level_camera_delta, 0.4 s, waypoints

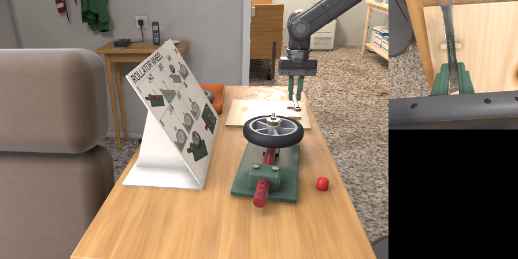R 306 380 1091, 0 100 -1, -99 0 16, 13. Camera 457, -1 41 91, 100 4 0

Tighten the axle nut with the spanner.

R513541545501505499487
